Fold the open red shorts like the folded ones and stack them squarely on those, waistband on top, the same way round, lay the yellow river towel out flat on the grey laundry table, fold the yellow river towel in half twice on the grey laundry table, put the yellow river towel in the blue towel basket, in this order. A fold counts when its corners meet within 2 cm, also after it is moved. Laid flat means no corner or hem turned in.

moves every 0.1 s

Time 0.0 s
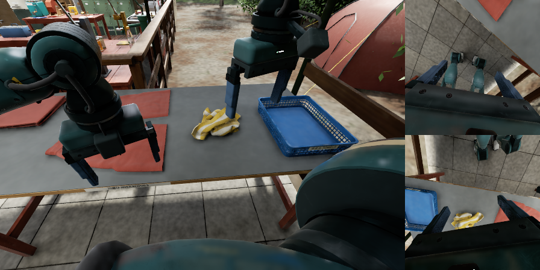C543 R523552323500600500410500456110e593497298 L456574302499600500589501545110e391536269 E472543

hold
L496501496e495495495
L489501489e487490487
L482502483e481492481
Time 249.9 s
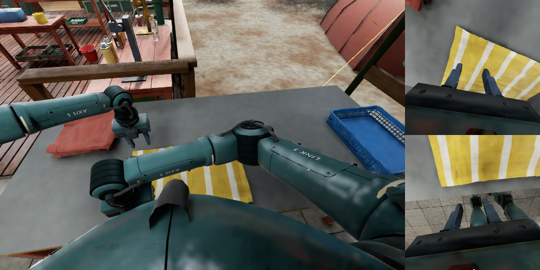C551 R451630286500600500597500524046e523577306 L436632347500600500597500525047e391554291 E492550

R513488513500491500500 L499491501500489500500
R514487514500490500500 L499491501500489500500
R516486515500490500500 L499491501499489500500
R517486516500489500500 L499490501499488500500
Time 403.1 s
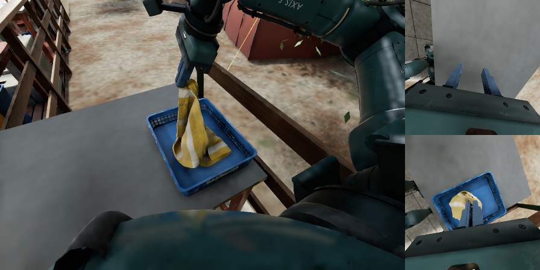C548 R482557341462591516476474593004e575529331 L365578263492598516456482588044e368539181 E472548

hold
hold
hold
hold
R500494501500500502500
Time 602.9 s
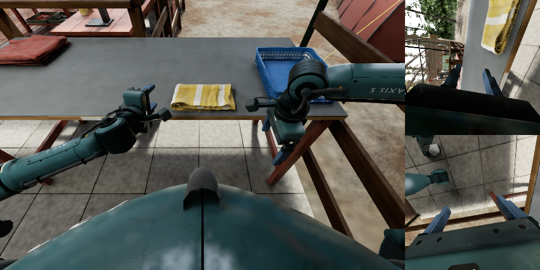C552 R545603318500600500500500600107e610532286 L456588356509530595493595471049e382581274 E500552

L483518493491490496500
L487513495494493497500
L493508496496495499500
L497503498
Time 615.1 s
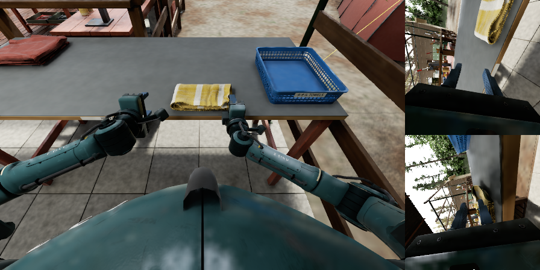C552 R524605374501509600500600491026e583598274 L451593354501537593499593463049e382582273 E500552

R506498498
R506499498
R506499498
R506499498
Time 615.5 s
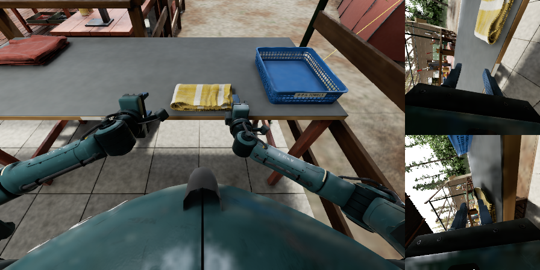C552 R526604373501509600500600491026e586598273 L451593354501538593499593462049e382582273 E500552

R506500498
R506500497
R505500497
R505500498
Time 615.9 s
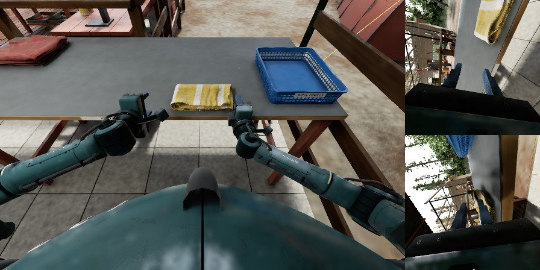C552 R528604372501509600500600491026e588597272 L451593354501537593499593463049e382582273 E500552

R504499498
R504499498
R503500498
R502500499
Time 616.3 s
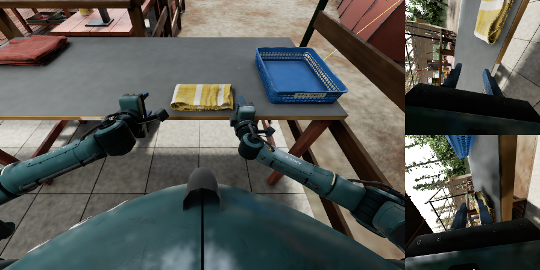C552 R530604371501509600500600491026e589597271 L451593354501537593499593463049e382582273 E500552

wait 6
R499500500
hold
hold
hold
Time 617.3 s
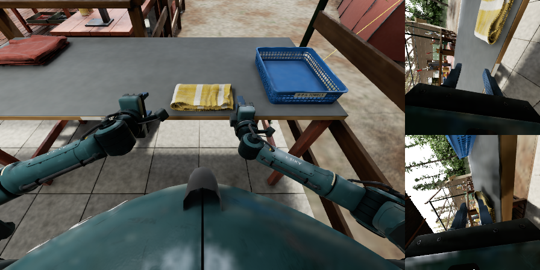C552 R530604371501509600500600491026e589597271 L451593354501538593499593463049e382582273 E500552

R500498501498501500500 L502499503499500500477
R499495502496501500500 L506499507498500500500
R498492503495500500500 L508498510497500500500
R498492504495500500500 L509499511497500500500
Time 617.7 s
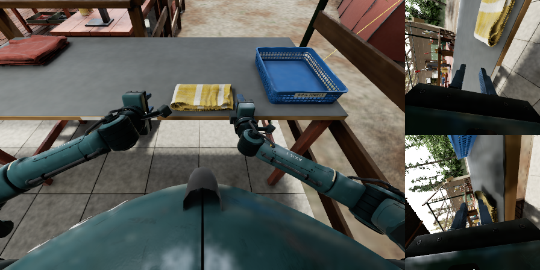C552 R529603372502512599500599488026e589596272 L452593356501539592499592461032e385583276 E500552

R498492504495500500500 L509498513497500500500
R496492504494500500500 L510499513496500499500
R496492505493500500500 L510498514496500500500
R496492506493500500500 L511499515495500500500
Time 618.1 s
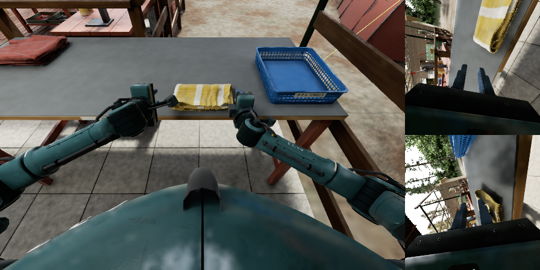C552 R528599374502522598500598478026e588594276 L457592362501545590499590455026e390583282 E500552

R496493506493500500500 L512500515495500500500
R495493506492501500500 L512499515495500500500
R494494507492501500500 L512500516495501500500
R493496507492500500500 L512500516495501499500
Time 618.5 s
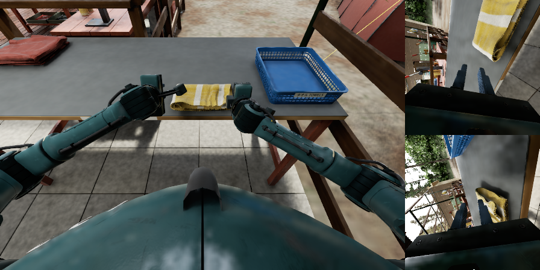C552 R526596376502531595499595469026e586591282 L461592368501550586499586450026e397582289 E500552

R493498507491500501500 L512500516495500500500
R493498507491500501500 L512499515495500500500
R493500508491500500500 L512500515495500500500
R492501508492500500500 L512502515495500500500
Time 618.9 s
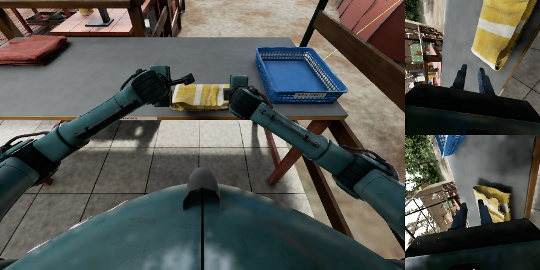C552 R523595379502544590499590456026e582588288 L467592376501557582499582443026e404581295 E500552

R492502509492500500500 L511503515496500500500
R492503508492500500500 L511503514496500500500
R491503508492500500500 L510504513496500500500
R491504508492500500500 L510505512496500500500
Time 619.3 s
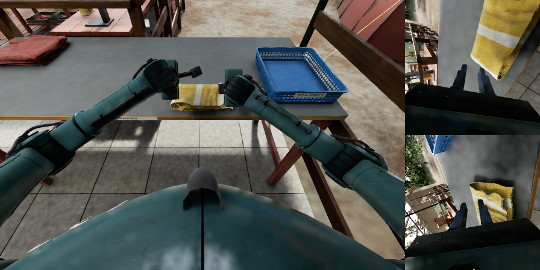C552 R519596383502555584499584445026e576585293 L472593382501563578499578437026e411579299 E500552

R491505509492500500500 L509506511496500499500
R491505508493500500500 L508505511496500499500
R491506507493500500500 L508505510497500500500
R491506507494500500500 L507506509497500500500
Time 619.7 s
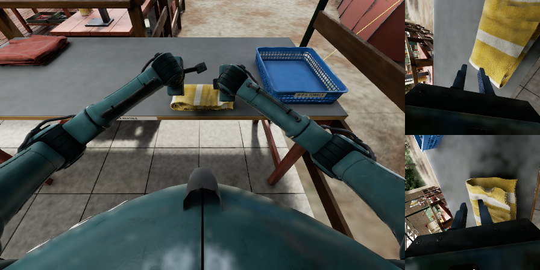C552 R516598386502563578499578437026e570583297 L475595386501566575500575434026e417577302 E500552

R492506507494500500500 L506506508497501500500
R493506506495500500500 L506504507497501500500
R494505505495500501500 L505504506497500500500
R494505504496500501500 L504504505
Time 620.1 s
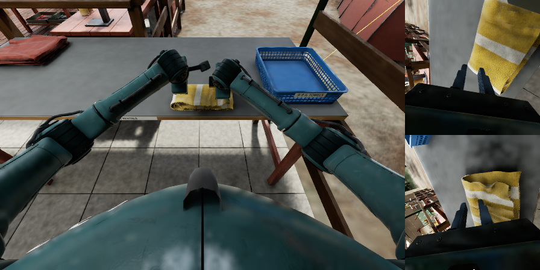C552 R512601389501570572499572430026e565581300 L478598390501570571499571430026e421576304 E500552

R496503503498500500500 L502503503
hold
hold
hold
hold
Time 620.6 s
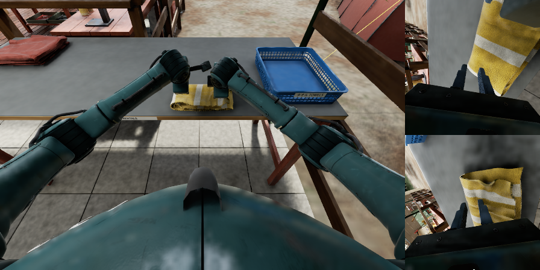C552 R511602390501571571499571429026e564580300 L479599390501570571499571430026e422576304 E500552

R501500500 L500498496501500500514
R501499499501500500500 L500497492503500500500
R501498499 L500497490505500500500
R501497499501500500500 L500498489505500500500
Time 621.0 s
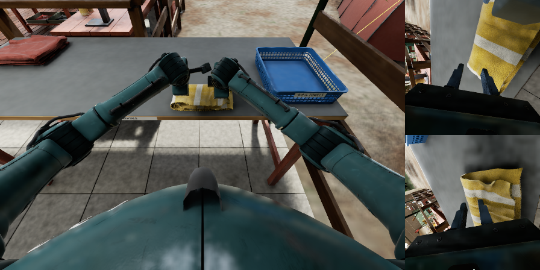C552 R512601390501570571499571430026e564580300 L479598388501567574499574433040e420578303 E500552

R502497498502500500500 L501498488506500500500
R502497498 L500497487506500500500
R502497497502500500500e506499500 L500498486507500500500
R502497497 L500498486508499500500
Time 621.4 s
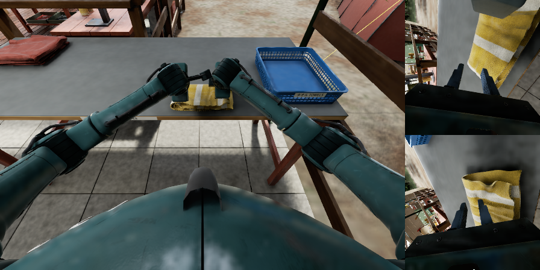C552 R512600389502568573499573432026e566580300 L479596382502560580499580440040e416581300 E500552

R502498497502500500500 L501499485508499500500
R502498497502500500500 L501498486508500500500
R502498496502500500500 L500499486508500500500
R503498496502500500500 L500500487509500501500
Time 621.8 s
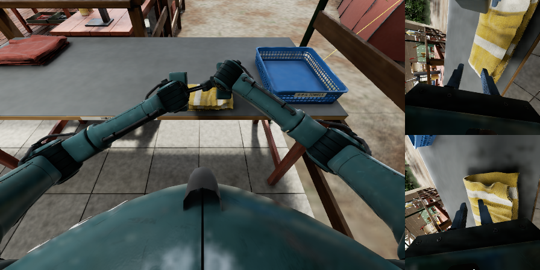C552 R513599387501566575499575434026e568581299 L479596376502550586500586450040e413585296 E500552

R503499496502500500500 L501500488509500501500
R503500496502500500500 L501501488509500500500
R503500496503500500500 L501502489508500500500
R503499495503500500500 L501503490508500500500
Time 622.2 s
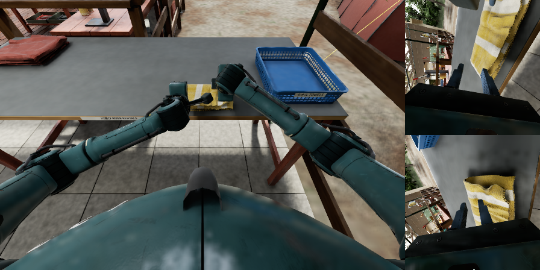C552 R515599386501564577499577436026e571582297 L479596371502539592499592461040e410588292 E500552

R503500495503500500500 L501505491508499500500
R503500495503500500500 L500507492508499500500
R503500496 L500508493507500500500
R503500496502500500500 L500508493507500500500
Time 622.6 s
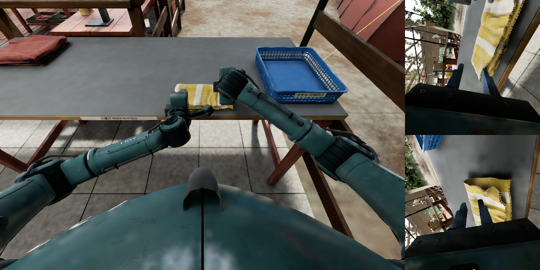C552 R516598383501561580499580439026e573584295 L480599367501528596500596472040e409592288 E500552

R503500496502500500500 L501509494506500500500
R503500496502499500500 L501509495506500500500
R503500497502500500500 L500508496505500500500
R502500497 L500506497504500500500
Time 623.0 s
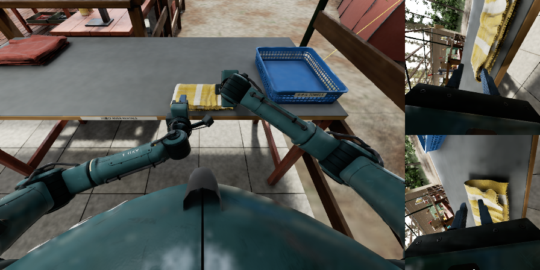C552 R517598382501558581499581442026e575585293 L480602365502520598500598480040e409595284 E500552

R501500498501500500500 L501503498
hold
hold
hold
L500500500
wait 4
L499500501
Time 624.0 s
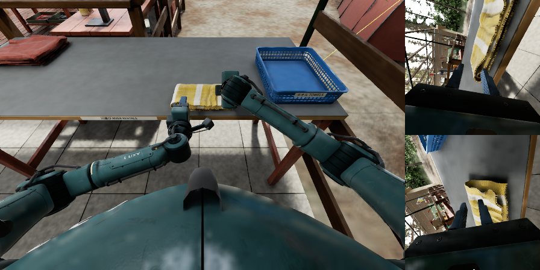C552 R517598381501557582499582443026e576585293 L480603364502518598500598482040e409595284 E500552

hold
hold
hold
L499501502
L499503504
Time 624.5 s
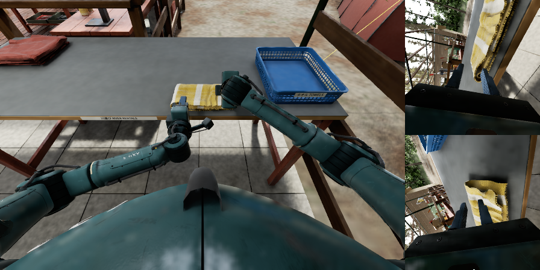C552 R517598381501557582499582443026e576585293 L480603365502518598500598482040e409595284 E500552

L498503505
L498503506501500500500
L497503507
L497503507e499496504
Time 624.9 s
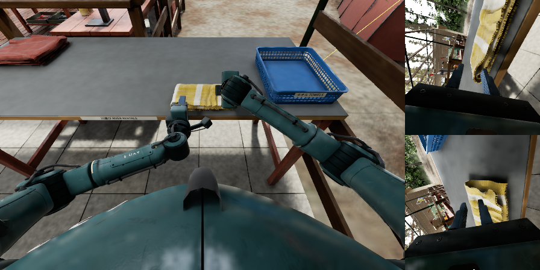C552 R517598381501557582499582443026e576585293 L479605367502517599500599483040e409595284 E500552

L497502507
L498503508
L498502508
L499501508
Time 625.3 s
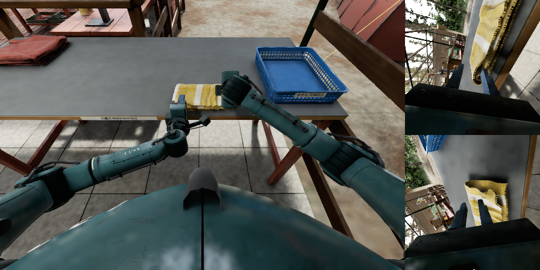C552 R517598381501557582499582443026e576585293 L478606370502517599500599483040e409594285 E500552

L500501508
L500501508
L501500506
L500500505
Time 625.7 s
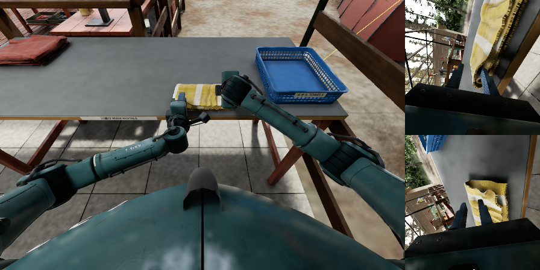C552 R517599381501557582499582443026e576585293 L478606374502517599500599483040e410593286 E500552

L500500503
hold
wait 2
L500501500
L500502500
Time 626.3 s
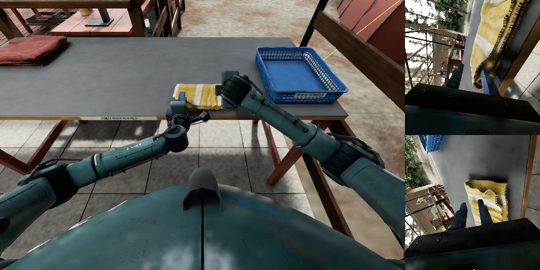C552 R517599381501557582499582443026e576585293 L478606374502517599500599483040e410593287 E500552

L500503500
L500503500
L500503500
L500503499
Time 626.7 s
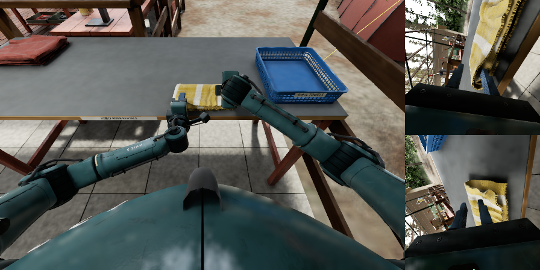C552 R517599381501557582499582443026e576585293 L478607374502517599500599483040e410593286 E500552

L500503499
L500504500
L500504500
L500503500
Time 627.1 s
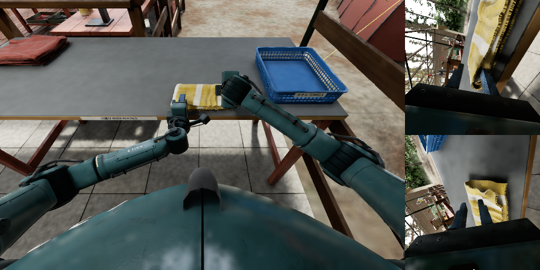C552 R517599381501557582499582443026e576585293 L478608374502517599500599483040e410594286 E500552

L500503500
L500503500
hold
hold
R500502500
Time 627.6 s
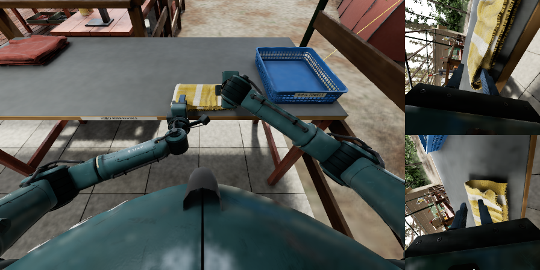C552 R517598381501557582499582443026e576585293 L478609374502517599500599483040e410594286 E500552

R500504500
R500507500
R500508499
R500508499
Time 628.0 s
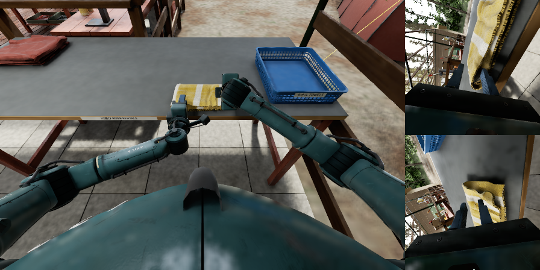C552 R517601381501557582499582443026e576586292 L478609374502517599500599483040e410594286 E500552

R500508499
R500508500500500499500
R500508500
R500506500
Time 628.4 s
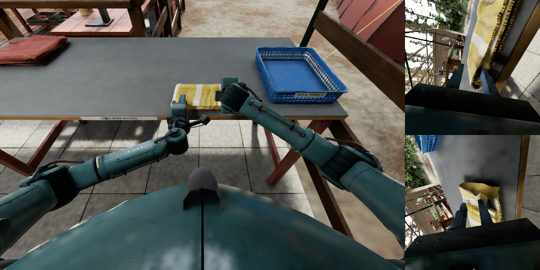C552 R517604381502557582499582443026e576587291 L478609374502517599500599483040e410594286 E500552

R500505499
hold
R500502500
hold
hold
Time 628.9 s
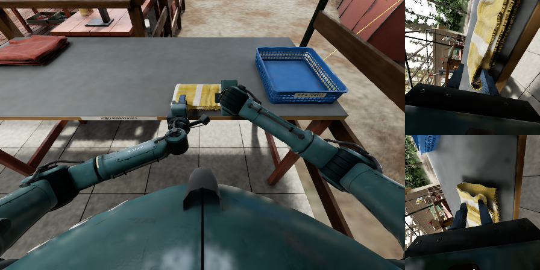C552 R517606381502557582499582443026e576588291 L478609374502517599500599483040e410594286 E500552

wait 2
R500501500
R500502500
R500503500
hold
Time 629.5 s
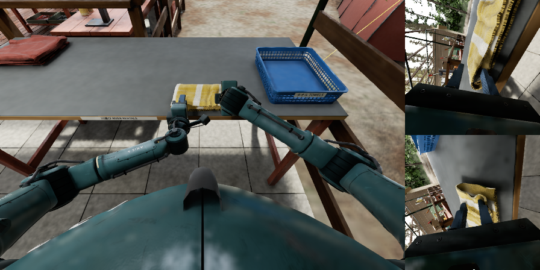C552 R517606381502557582499582443026e576588291 L478609374502517599500599483040e410594286 E500552

R500502500
R500503500
R500503501
R500503501
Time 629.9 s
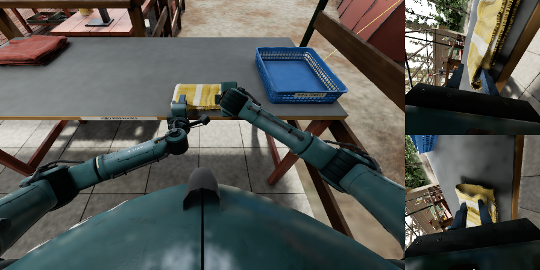C552 R517607381502557582499582443026e576588291 L478609374502517599500599483040e410594286 E500552

R500503500
R500500500 L500500500500500500500
hold
hold
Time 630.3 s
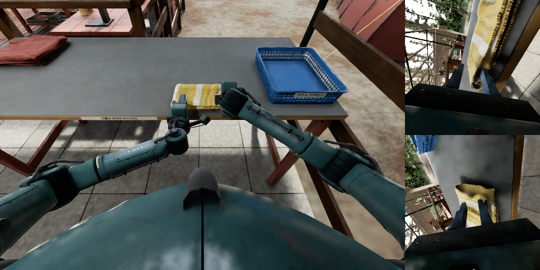C552 R517607381502557582499582443026e576588291 L478609374502516599500599484040e410594286 E500552

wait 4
R501501500
R502501500
R503501499
R503500499500500501500
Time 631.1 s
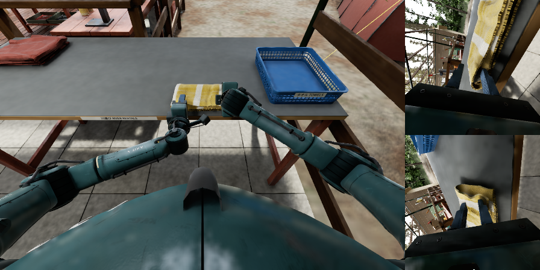C552 R518607380502557582499582443026e576588290 L478609374502516599500599484040e410594286 E500552

R503500499
R503501499
R503501499
R503501499
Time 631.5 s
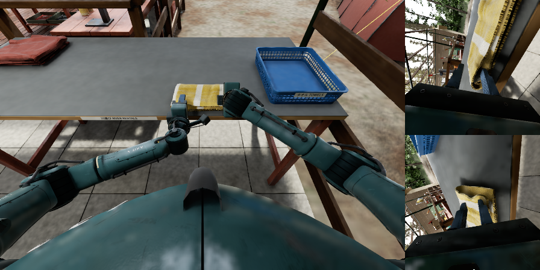C552 R519607380501557582499582443026e578589289 L478609374502516599500599484040e410594286 E500552

R503501499
R503501499
R503501499
R503501499
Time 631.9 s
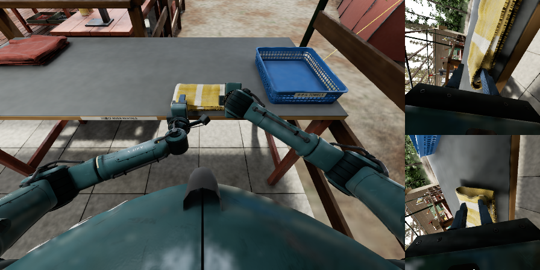C552 R520607380501557582499582443026e579589289 L478609374502516599500599484040e410594286 E500552

hold
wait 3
R501501500
R502501500
hold
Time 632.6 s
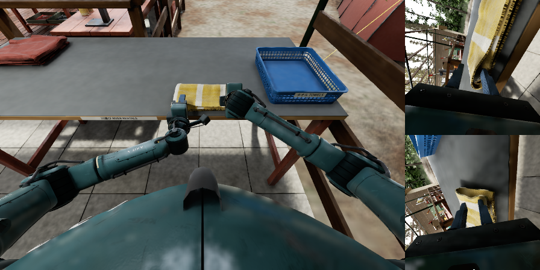C552 R521607379501557582499582443026e579589288 L478609374502516599500599484040e410594286 E500552

R503500499
R503500499
R503500499
R503501500
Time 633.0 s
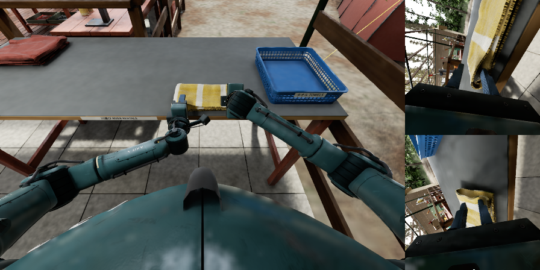C552 R522607379501557582499582443026e580589288 L478609374502516599500599484040e410594286 E500552

R503501500
R503500499
R503500499
hold
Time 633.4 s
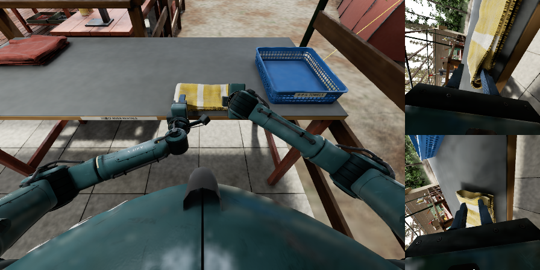C552 R523607379501557582499582443026e581589287 L478609374502516599500599484040e410594286 E500552

R502500500
R501500500
hold
hold
R500497500 L500499500
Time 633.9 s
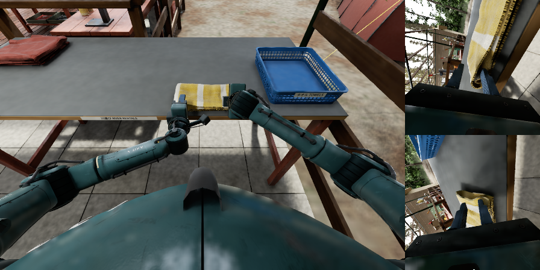C552 R524607378501557582499582443026e582589287 L478609374502516599500599484040e410594286 E500552

R500493501499500499500 L500496500499500500500
R500490501 L500494500
R500490500 L500494499
R499490500 L499495497
